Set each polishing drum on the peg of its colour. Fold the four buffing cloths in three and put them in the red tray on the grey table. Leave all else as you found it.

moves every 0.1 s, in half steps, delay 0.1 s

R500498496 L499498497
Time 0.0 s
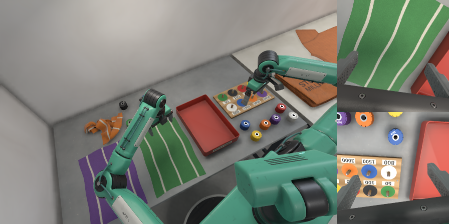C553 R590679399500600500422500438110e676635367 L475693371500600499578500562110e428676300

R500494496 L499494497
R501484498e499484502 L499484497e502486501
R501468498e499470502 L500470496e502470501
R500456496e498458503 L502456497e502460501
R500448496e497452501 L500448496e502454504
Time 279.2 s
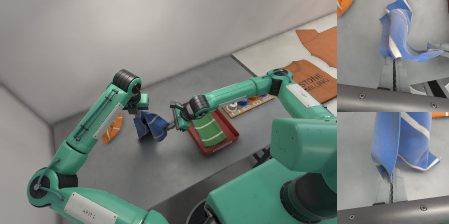C553 R482689369431572495485493599002e609652396 L454656365493599510600507495002e407626285

R514446527519492481500 L480478502506530509500
R512444526520492482500 L480478502506530509500
R513444524520492482500 L481476505505530510500
R515444525521492480500 L481476505505530510500
R514444527519492481500e482430499 L480478506505528510500
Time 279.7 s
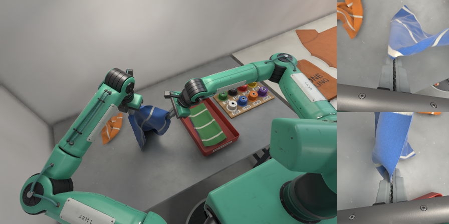C553 R486675377445583504476479595002e605633398 L448651366490598518593516468002e406625281

R513442529519492481500e483436497 L480478506505528510500
R510442530520492482500e478442494 L480476506507528511500
R508444533520494482500 L480476509506528513500
R504444540522496483500 L481478512506528513500
R495446546521498485500 L479478515508528514500
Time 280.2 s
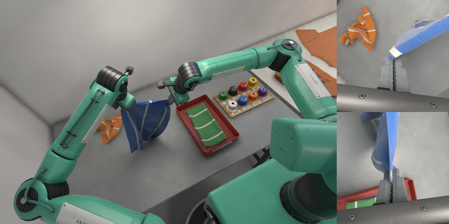C553 R488660386459590516465468588002e601616397 L441645369486595527579527445002e405623278

R488450554522502487500 L477478519508528514500
R482454557521504489500 L477478523508528514500
R481458559519506493500 L475480529508528514500
R479460558518508494500 L472482542508526517500e504492509
R478460559519508495500 L470484554510524518500
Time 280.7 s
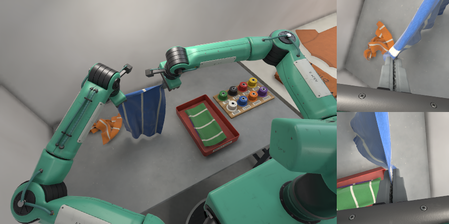C553 R483648401470589533463457582002e592605393 L434640375483591537558540429002e405622277

R478460559520506494500 L468486565510524518500
R480462556518506494500 L466488568510522518500
R485468545514506497500 L473490556510516515500
R490478532511504497500 L482492538507512511500
R498486515 L493494519
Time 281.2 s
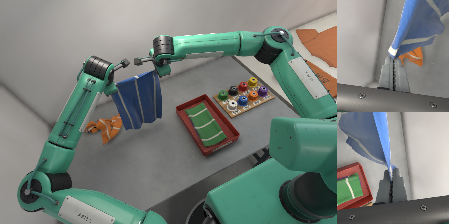C553 R477639415477585547465447577002e582599389 L425638392478585548537553424002e407621282

hold
R505498499502500501500
hold
hold
hold
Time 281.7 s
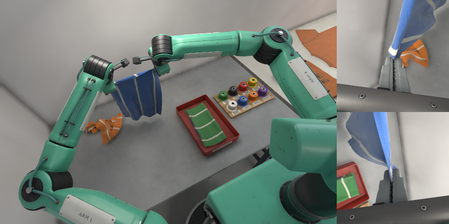C553 R476638416478584550465446576002e581598388 L425637393478584549535554423002e407621283

hold
hold
hold
hold
hold
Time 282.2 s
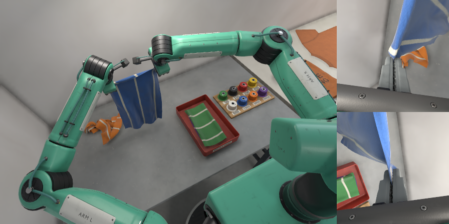C553 R476638416478584549465446576002e581598388 L424637393478584549535554423002e407621283

hold
hold
L503498499502500501500
hold
hold
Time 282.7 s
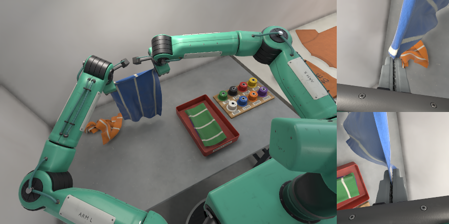C553 R476638416478584549465446576002e581598388 L424637393477584550535555424002e407621283

hold
hold
hold
hold
hold
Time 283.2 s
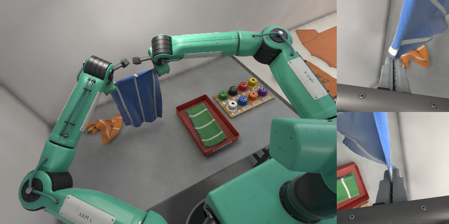C553 R476638416478584549465446576002e581598388 L424637393477584550535555424002e407621283

hold
hold
hold
hold
hold
